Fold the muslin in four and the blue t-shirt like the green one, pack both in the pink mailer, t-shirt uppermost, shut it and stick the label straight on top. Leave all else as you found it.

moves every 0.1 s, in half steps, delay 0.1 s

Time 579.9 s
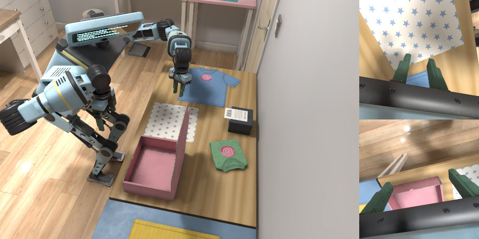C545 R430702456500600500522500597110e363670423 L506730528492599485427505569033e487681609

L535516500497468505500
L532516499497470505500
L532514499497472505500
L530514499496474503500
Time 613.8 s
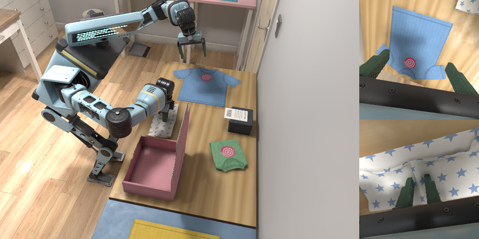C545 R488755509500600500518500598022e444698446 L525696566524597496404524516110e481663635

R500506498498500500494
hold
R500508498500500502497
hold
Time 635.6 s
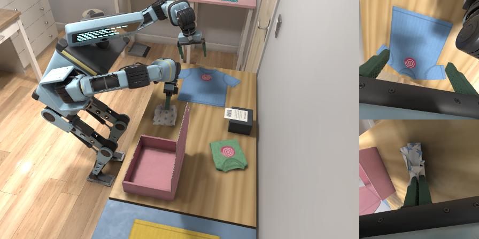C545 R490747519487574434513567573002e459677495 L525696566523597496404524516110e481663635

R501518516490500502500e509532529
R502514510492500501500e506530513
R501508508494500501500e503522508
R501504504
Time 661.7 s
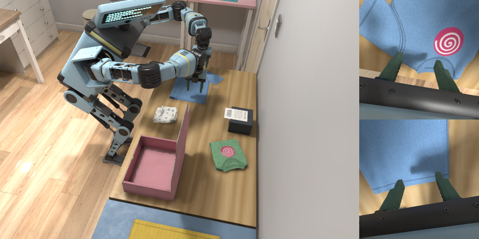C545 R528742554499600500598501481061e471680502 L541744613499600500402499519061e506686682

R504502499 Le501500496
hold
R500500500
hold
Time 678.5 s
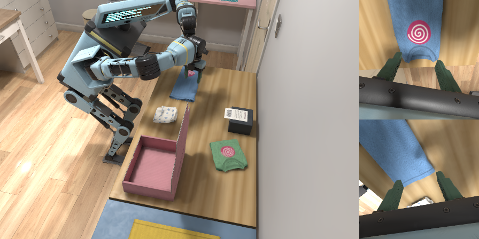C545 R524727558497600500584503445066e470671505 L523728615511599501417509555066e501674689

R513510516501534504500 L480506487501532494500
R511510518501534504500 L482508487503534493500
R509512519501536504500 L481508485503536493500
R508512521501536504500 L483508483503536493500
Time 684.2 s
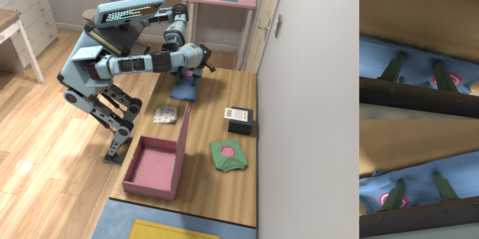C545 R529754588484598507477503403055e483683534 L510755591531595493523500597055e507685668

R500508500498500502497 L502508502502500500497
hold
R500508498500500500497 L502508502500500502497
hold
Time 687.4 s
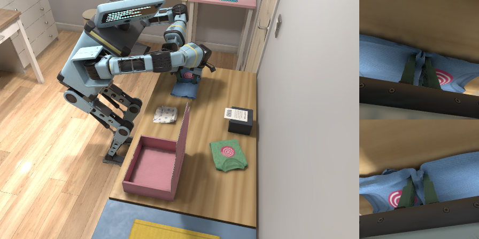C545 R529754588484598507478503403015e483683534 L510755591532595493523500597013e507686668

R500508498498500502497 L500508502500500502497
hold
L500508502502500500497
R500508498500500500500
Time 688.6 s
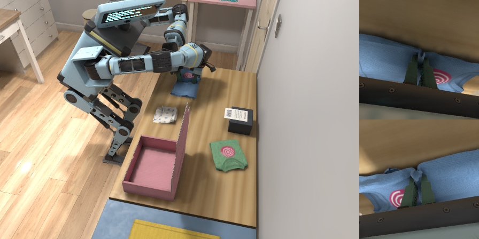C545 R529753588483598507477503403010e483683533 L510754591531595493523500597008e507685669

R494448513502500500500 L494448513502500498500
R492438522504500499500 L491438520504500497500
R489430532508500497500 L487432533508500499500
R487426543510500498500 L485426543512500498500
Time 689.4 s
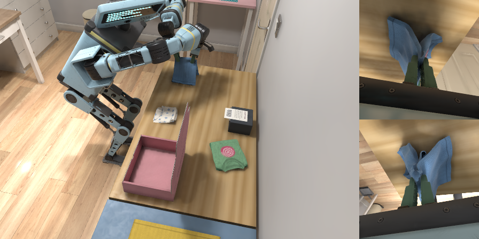C545 R525724604486597519478516404008e480671537 L506726608534594505522487597008e502669679

R498452573520500497500 L498452573520500497500
R499464565520500497500 L501464567520500497500
R501476553515500495500 L501476553517500495500
R502484538513500496500 L500486536513498496500
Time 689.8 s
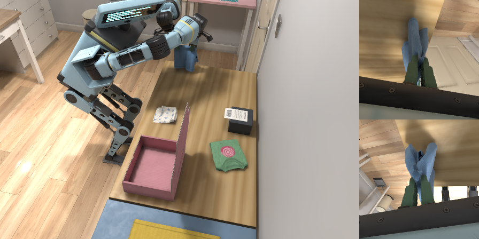C545 R524715619489594533479530407008e479669543 L505717623537591518522473594007e497663688

R502492522510500498500 L502492522508498499500e491490510
hold
L500500500
hold
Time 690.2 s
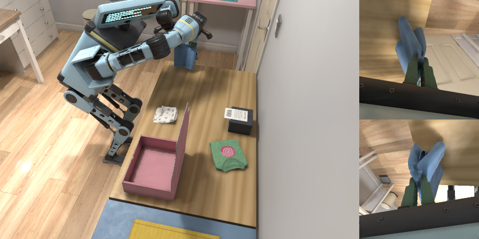C545 R524713623490592537479535409008e479670545 L505715627538590523521468592007e495661690

hold
hold
hold
hold
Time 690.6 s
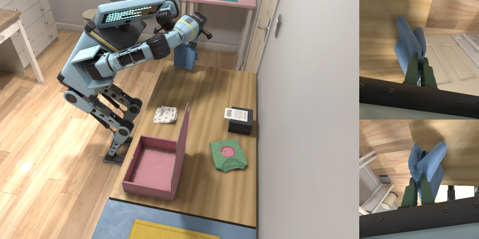C545 R524713623491592537479535409008e479670545 L505715627538590523521468592007e495661690

hold
hold
hold
hold
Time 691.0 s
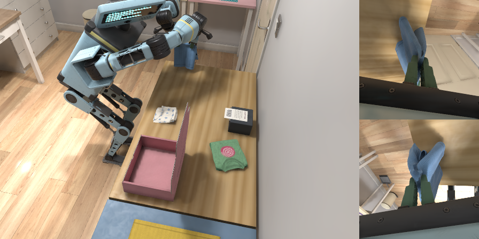C545 R524713623490592537479535409008e479670545 L505715627538590523521468592007e495661690

hold
hold
hold
hold
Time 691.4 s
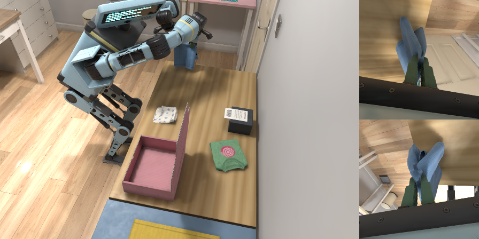C545 R524713623490592537479535409008e479670545 L505715627538590523521468592007e495661690

hold
hold
hold
hold
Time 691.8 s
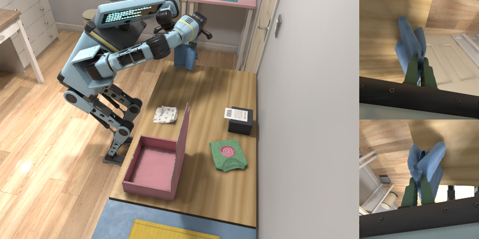C545 R524713623490592537479535409008e479670545 L505715627538590523521468592007e495661690

hold
hold
hold
hold
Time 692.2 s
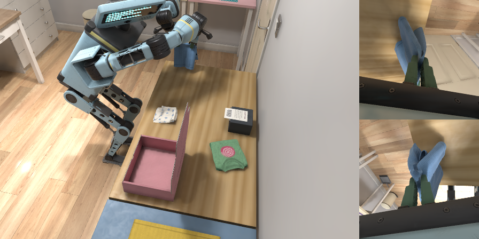C545 R524713623490592537479535409008e479670545 L505715627538590523521468592007e495661690

hold
hold
hold
hold
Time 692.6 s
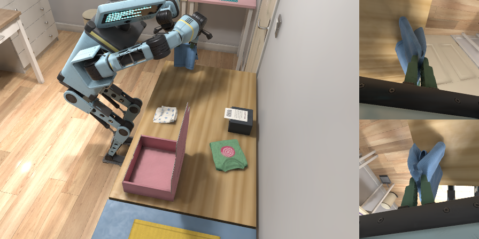C545 R524713623490592537479535409008e479670545 L505715627538590523521468592007e495661690

hold
R499502494506500499500 L499502494508500499500
R496506487514500498500e499496456 L496504487513500496500
R493510473515500495500e497500438 L493510473515500495500
R492514463513500496500 L492516465514500498500
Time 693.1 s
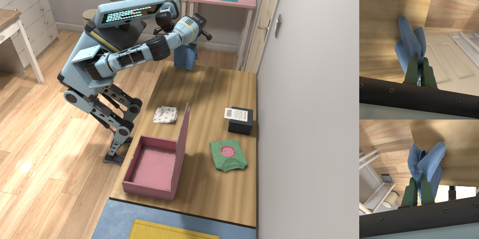C545 R524714622491591542479539410008e479670540 L505716625539588527521463591007e496660686

R491522459512500498500 L491524457512500498500
R490530453512500498500 L490530453510500498500
R487536449510498498500 L487538449508500497500
R487542447508498499500 L487544447508500497500e505510422
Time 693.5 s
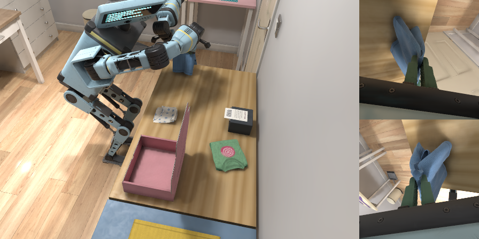C545 R522718613494587550480548414008e478673525 L503721617541584535520454587007e498660670

R487548447508500499500 L487548447506502499500
R487552447506500499500 L489552447506500499500
R487554449506500499500 L489554449504500499500
R488556451506500501500 L488554451504500499500
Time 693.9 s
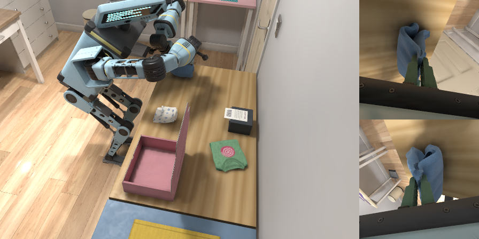C545 R519729601495584554481552417008e475679511 L500731605542582540519449584007e499664653

R488554455504500499500 L488554455504500499500
R491552459504500499500 L491552459504500497500
R492546465504500499500 L492548465504502499500
R493542471504500499500 L493542471
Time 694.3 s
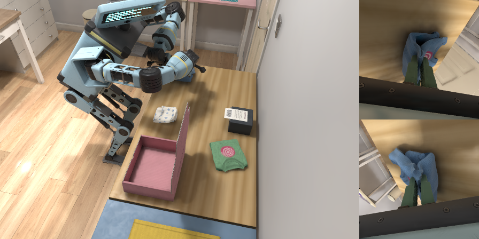C545 R517740591495582557481556419008e472686500 L498743595543580543518446582007e499672639

R494534479 L496532478502500500500
R496524487502500500500 L498524486e499524480
R497512494 L497514494e503520493
R500504498
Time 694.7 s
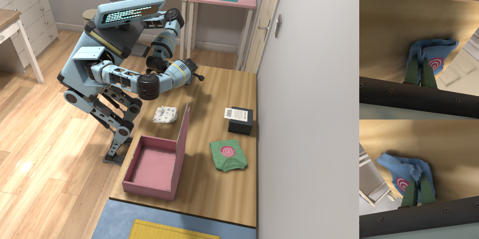C545 R516748586496581559481557420008e470691495 L497750590543579544519445581007e498678632

hold
hold
L500500500502500500500
hold
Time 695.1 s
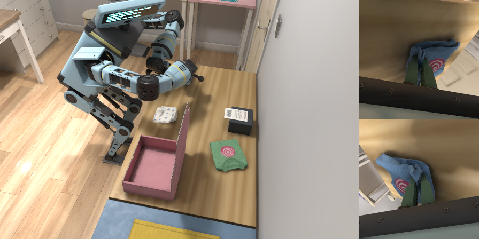C545 R516748586496581559481557420008e469692495 L496751590543579544519445581007e498679632

hold
hold
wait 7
R500498500500500500518 L500496500500500500519
R500494498 L499492496498500500500
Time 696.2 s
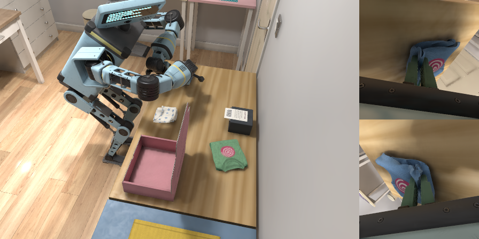C545 R516748586496581559481557420008e470692495 L497751590543579544519444581007e498679632

R498486490496500501500e498478502 L498488490494500501500
R497480482490500502500e496470503 L497482484490500502500e494478503
R495474481484500503500 L495474481486500502500e489460506
R494470479483500505500 L494470479483500505500e492462514
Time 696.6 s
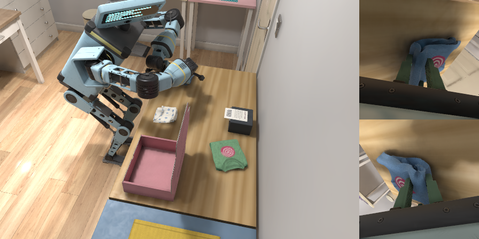C545 R515746584495583556481554418026e469688495 L496748588542581541519448583026e498677632

R497464482479500506500 L495464483479500506500
R500462490477500506500 L498462488477500506500
R499476496484500503500 L499476496484500503500
hold
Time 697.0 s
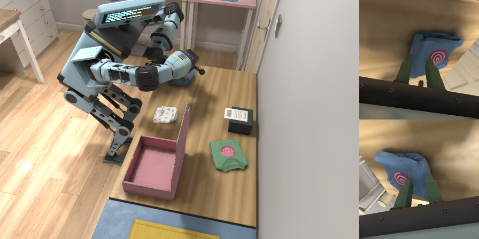C545 R515738580492590543479541411026e469679499 L495741584539588528521462590026e497670638

L500498498
hold
R502498498500498500531 L500498500500500502540
R511488482493490497500 L502490500493498505540
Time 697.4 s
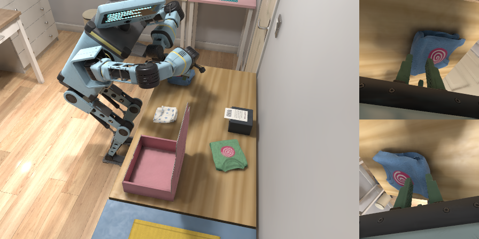C545 R514737580492591541479538410026e469678500 L495739584539588526521464591026e498669639

R522478464486480492500 L504480497485498509540
R526472459482476489500 L506476497482498511536
R521474458482476489500 L506478497482496513500
R515480459484476489500 L504482497482496511500
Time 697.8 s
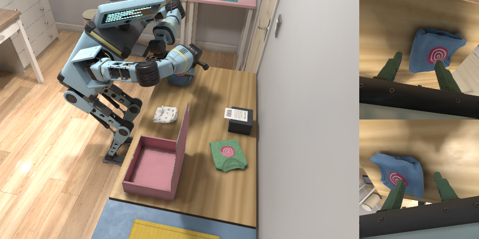C545 R518733574492594532492531405057e469676501 L496736583534592518521473594072e499669645

R508488462484474491500 L504484497484496511500
R502492465488472492500 L502488500491498508500
R497496470493470495500 L502490502495500505500
R495498468495468497500 L502490502497500505500
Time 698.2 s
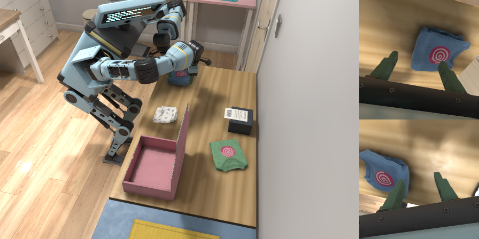C545 R520730566494598520514521403057e468673501 L497732583526596509520486597079e501670651

R493498469497468496500 L505490503497500505500
R493496469497468496500e487496484 L505490503
R491496471495466495500 L503490504499500504500
R489496471495466495500 L503492506497500505500
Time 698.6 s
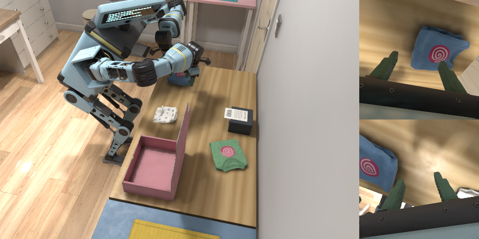C545 R519730559493598516537517409057e466673498 L498730584523597506521489597079e502670654

R489498471495466497500 L503492508497500505500
R489498471495466497500 L503492508497502505500
R487498472495464495500 L503492508497500505500
R487498474497464494500 L501494508497500505500
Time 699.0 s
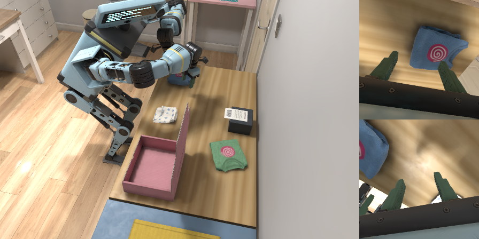C545 R516729552494599511560512421057e464674494 L498728585520598504522492597079e503670658

R485498474495464497500 L501494508497500505500
R485498474495464497500 L501494508497500505500
R486498476495464495500 L503496508497500505500
R486498476495464495500 L503496508497500505500
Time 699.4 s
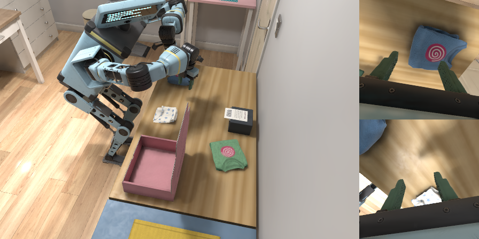C545 R513728547495600506580507441057e461674490 L499727587516599502522495597079e503671661

R486498476495464495500e481494483 L503496508497500505500
R486500478497462496500 L503496508497502505500
R486500480497462496500 L503498506497502505500
R487500482497464496500 L503498506499500504500
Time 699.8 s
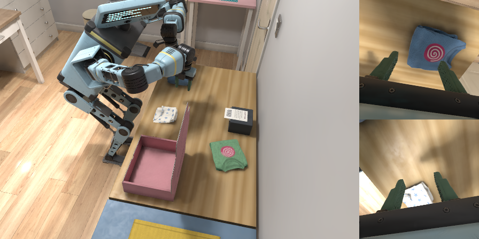C545 R510728541499600502594502466057e457674486 L499726588513599499523498597079e504672665

R489500482498464498500 L503498506
R487502482498462500500 L505498505498500502500
R485502482500462500500 L505498507
R485502484500462500500 L505498507500500502500
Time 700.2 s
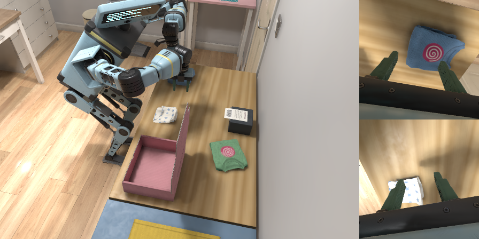C545 R507728537500600500600500494057e453676482 L500726590510599498523500597079e504673667

R485504484500464500500 L505498505
R485504486500464500500 L505498505500500502500
R485504486500464502500e484502487 L503498506
R485506486500464502500 L503498506500500502500
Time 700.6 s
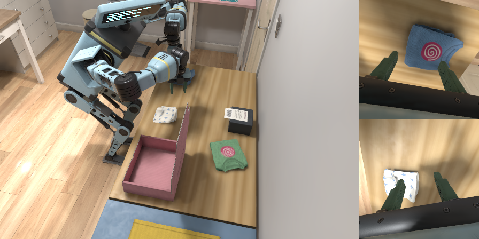C545 R504729534501600500598499522057e450678479 L501725591509600498523500597079e504673668

R485506486500464500500 L505498505
R485506486500464500500 L505500505
R486506488500466500500 L505500505502500502500
R486508488500466500500 L505500505
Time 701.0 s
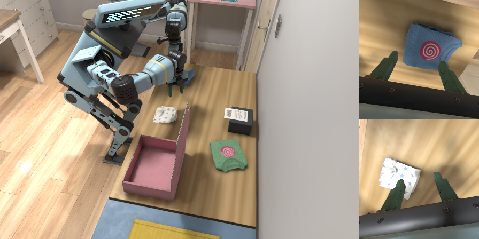C545 R501730531501600500588499548057e447680476 L502725592508600498523500597079e504673669

R486508488500466502500 L505500505500500502500
R484508491500466502500 L505498505
R485508492500466500500 L505498505500500502500
R486508490500468500500e484500491 L505500505
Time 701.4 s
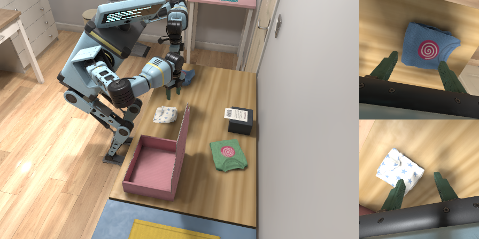C545 R498732529500600501572499569057e444682473 L503725593507600499523500597079e504674670

R486510490500468500500 L505500503500500502500
R485510492500468500500 L505500503
R485510494500468500500 L503500504
R485508494500468500500 L503500506500500502500
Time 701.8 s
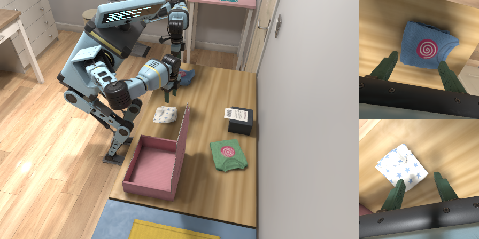C545 R494734527501600501553499585057e440684471 L504724594506600499523500597079e504674671

R485510494500470500500 L505500505
R485510494498470502500 L505500503
R487510496498472502500 L505500503
R493506497500482500500
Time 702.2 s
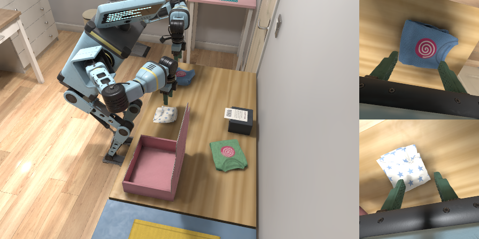C545 R491736525500600500531500595057e438686469 L505724595505600499523500597079e505675672

hold
hold
hold
R500500502500498500492 L502510489502500502492e500496486
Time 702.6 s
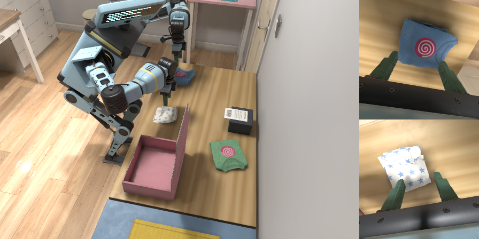C545 R490737525500600500523500597057e437686469 L505725596505600499523500597079e505675672

R501502504500496500500 L503520479
R503506504498496500500 L504530473504502501492
R505510503498494500491 L505540471506502501500
R505514503498492500500 L507550468507502503493
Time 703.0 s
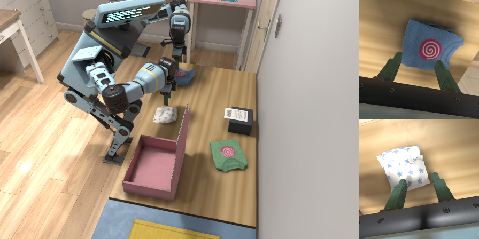C545 R491738526500600499521500598042e438686469 L506730591504600502524497597064e505676668

R503520504498492500500 L505558469507502503500
R503528504498490500500 L502562477506504501500
R502532502498492500500 L502562486506504501500
R500538502498496500500e507506503 L501558494
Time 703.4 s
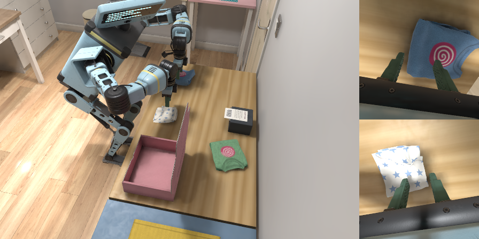C545 R491743526500600498514502599040e440688470 L507742585502600507526493596057e506682659

R500540502 L500550498
R500538500 L500542500500500500500
R500534498 L500532500
R500520500 L500518500
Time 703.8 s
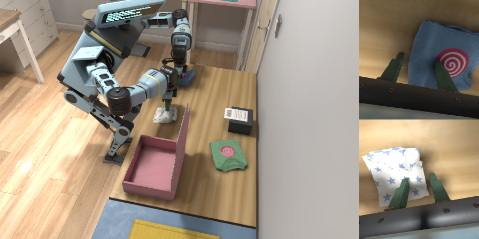C545 R491751527500600497513503599040e441690470 L507753585501600508526492596057e507688656

R500506500 L500504500
hold
hold
R500500500
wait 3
R500502500 L500502500
R500504500
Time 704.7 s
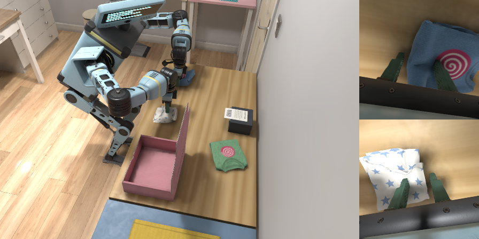C545 R491753527500600497513503599040e441692470 L507754585502600508526492596057e507689656

R500504500 L500504500
R500504500 L500504500
R500506500
R500506500 L500502500
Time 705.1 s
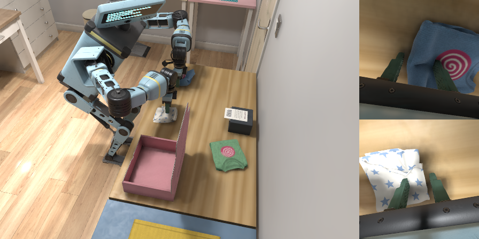C545 R491754527500600497513503599040e441692470 L507755585502600508526492596057e507689656

R500504500 L500504500
R500504500
R500506500 L500504500
R500506500
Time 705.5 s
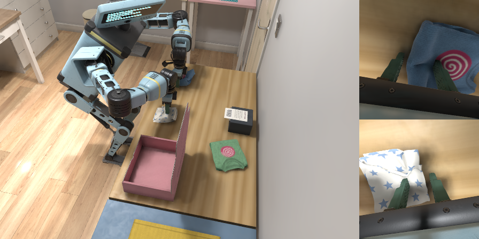C545 R491755527500600497513503599040e441692470 L507755585502600508526491596057e507690656

hold
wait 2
R500506500500498500497 L502502500500500500497
L502502500500500500496
R500504500500500500497 L500502500498500500497
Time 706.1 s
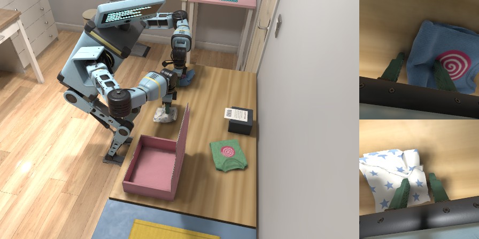C545 R491755527500600497513503599037e441693470 L507755585502600509526491596055e507690656

hold
R500504500502500502497 L500502500500500500497
hold
R500504500500500500497 L500502498500500500497
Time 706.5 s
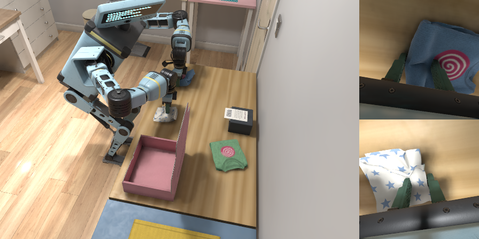C545 R491755527500600497513503599032e441693470 L507755585502600509526491596049e507690656

L500504498
R500506500500500500497 L502504500498500500497
L502504500
R500504502502500500497 L500504498498500500497
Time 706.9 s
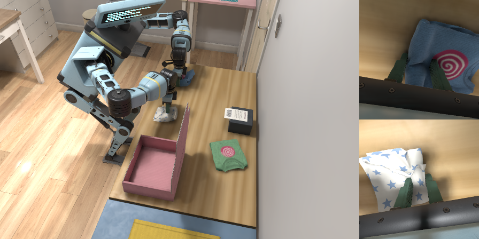C545 R491755526500600497513503599026e442693470 L507755585502600509526491596043e507690656

hold
R500506500502500502497 L500504498500500502497
hold
R498506500500500500497 L500506500498500500497
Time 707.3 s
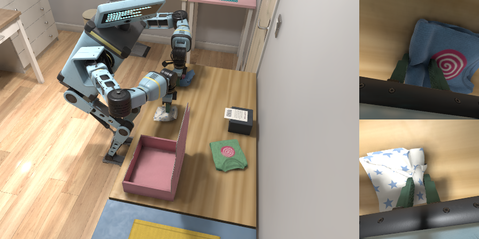C545 R491755527500600497513503599020e441693470 L507755585502600509526491596038e507690656

R498504500
R500504500500500500497 L500504500500500500497
R500506500
R500506500502500502497 L500506498498500500497
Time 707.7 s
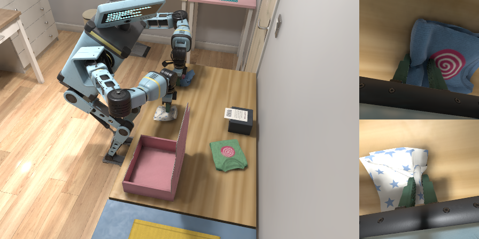C545 R491755526500600497513503599015e441693470 L507755585502600509526491596033e507690656

hold
R500504502500500500497 L500504498498500500497
hold
R500506500500500500497 L500504498500500502497
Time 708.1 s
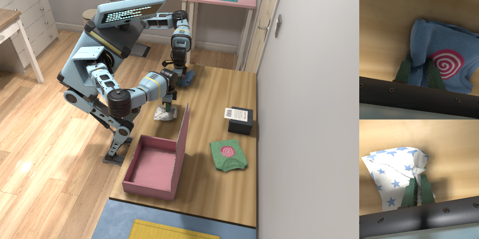C545 R491755526500600497513503599008e441693470 L507755585502600508526491596028e507690656

hold
L502506498498500500497
hold
R500504500 L500504500500500500497
